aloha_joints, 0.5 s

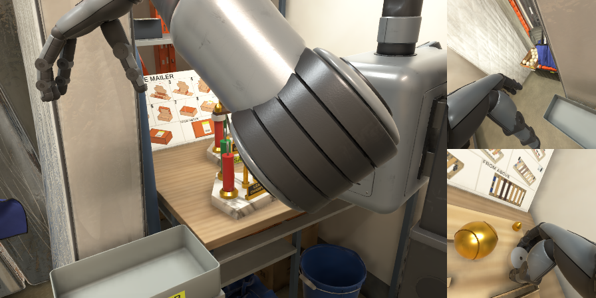R joints 32 90 -61 90 48 -47 84, 558 -611 26, 1 -2 -100, 65 -76 2, 43, tips 16 13 124, 26 74 125, 6 73 125, -13 40 67. L joints 100 146 -60 123 -84 100 -132, 291 441 408, 0 -1 -100, -64 -77 1, 96, tips 17 13 122, 29 -106 123, 6 -107 125, -18 -107 121. Torso joints 603. Base. Camera -200 651 509, 68 -63 -38, -69 -73 -3
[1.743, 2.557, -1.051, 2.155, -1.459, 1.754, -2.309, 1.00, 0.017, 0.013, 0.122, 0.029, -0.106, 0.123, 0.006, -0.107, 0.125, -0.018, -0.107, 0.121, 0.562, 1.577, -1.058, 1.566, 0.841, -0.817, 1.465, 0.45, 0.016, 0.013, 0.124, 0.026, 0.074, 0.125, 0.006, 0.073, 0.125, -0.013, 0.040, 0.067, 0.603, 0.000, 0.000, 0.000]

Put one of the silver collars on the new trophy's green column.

[1.744, 2.560, -1.053, 2.155, -1.459, 1.753, -2.312, 1.00, 0.017, 0.013, 0.122, 0.029, -0.106, 0.123, 0.006, -0.107, 0.125, -0.018, -0.107, 0.121, 0.578, 1.631, -1.033, 1.618, 0.889, -0.852, 1.440, 0.27, 0.018, 0.035, 0.120, 0.025, 0.064, 0.123, 0.006, 0.063, 0.122, -0.013, 0.040, 0.061, 0.603, 0.000, 0.000, 0.000]
